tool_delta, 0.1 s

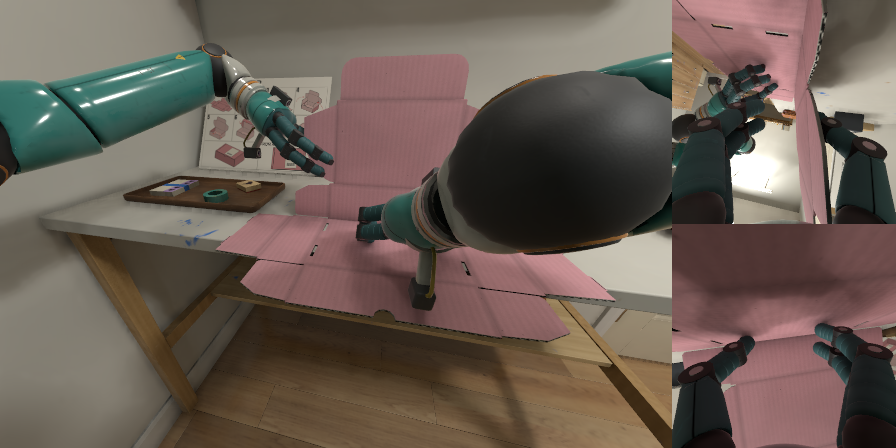R 93 167 285, 2 61 80, -99 -10 10, 66, tips 0 -42 145, 12 41 146, -12 41 146. L -16 80 371, 77 55 -31, 28 15 95, 50, tips 0 38 145, 12 -29 146, -12 -29 147. Base. Head 12 28. Camera 988, 0 47 88, 100 0 0

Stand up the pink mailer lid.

R509499505500502500499t500500501i500500501m500500500 L522506519492505517451t500468490i500523493m500523493 B500500500
